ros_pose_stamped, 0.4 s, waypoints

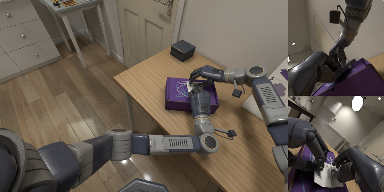R 619 -127 878, 14 45 -88, 26 84 47, 10, tips 15 35 124, 21 61 125, 4 60 126, -13 62 122, -27 63 109. L 551 -146 880, 84 11 -53, -52 -7 -85, 0, tips 15 -42 125, 21 -54 125, 4 -54 126, -12 -50 121, -27 -51 109. Base. Head 12 52. Camera 106 14 1385, 60 13 -79, 21 -98 0
right_pose: {position: {x: 0.6191, y: -0.1271, z: 0.8781}, orientation: {x: 0.143, y: 0.959, z: 0.240, w: 0.037}}
right_gripper: {position: 0.0101}
right_thumb: {thumb_x: 0.0155, thumb_y: 0.0354, thumb_z: 0.1238}
right_index: {index_x: 0.0212, index_y: 0.0607, index_z: 0.1255}
right_middle: {middle_x: 0.0043, middle_y: 0.0603, middle_z: 0.1256}
right_ring: {ring_x: -0.0126, ring_y: 0.0617, ring_z: 0.1218}
right_little: {little_x: -0.0275, little_y: 0.0633, little_z: 0.1092}
left_pose: {position: {x: 0.5505, y: -0.1456, z: 0.8805}, orientation: {x: -0.656, y: 0.578, z: -0.322, w: 0.364}}
left_gripper: {position: 0.0000}
left_thumb: {thumb_x: 0.0154, thumb_y: -0.0416, thumb_z: 0.1247}
left_index: {index_x: 0.0212, index_y: -0.0539, index_z: 0.1248}
left_middle: {middle_x: 0.0042, middle_y: -0.0540, middle_z: 0.1260}
left_ring: {ring_x: -0.0122, ring_y: -0.0497, ring_z: 0.1206}
left_little: {little_x: -0.0274, little_y: -0.0514, little_z: 0.1092}
base: {forward: 0.0000, left: 0.0000, turn_left: 0.000}
head: {pan: 0.210, tilt: 0.906}

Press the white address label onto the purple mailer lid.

right_pose: {position: {x: 0.6186, y: -0.1275, z: 0.8723}, orientation: {x: 0.143, y: 0.960, z: 0.238, w: 0.036}}
right_gripper: {position: 0.0254}
right_thumb: {thumb_x: 0.0125, thumb_y: 0.0207, thumb_z: 0.1257}
right_index: {index_x: 0.0212, index_y: 0.0613, index_z: 0.1248}
right_middle: {middle_x: 0.0043, middle_y: 0.0605, middle_z: 0.1256}
right_ring: {ring_x: -0.0126, ring_y: 0.0615, ring_z: 0.1211}
right_little: {little_x: -0.0276, little_y: 0.0632, little_z: 0.1092}
left_pose: {position: {x: 0.5547, y: -0.1455, z: 0.8969}, orientation: {x: -0.656, y: 0.578, z: -0.322, w: 0.363}}
left_gripper: {position: 0.0163}
left_thumb: {thumb_x: 0.0155, thumb_y: -0.0284, thumb_z: 0.1242}
left_index: {index_x: 0.0212, index_y: -0.0651, index_z: 0.1246}
left_middle: {middle_x: 0.0042, middle_y: -0.0649, middle_z: 0.1253}
left_ring: {ring_x: -0.0121, ring_y: -0.0611, ring_z: 0.1206}
left_little: {little_x: -0.0273, little_y: -0.0638, little_z: 0.1091}
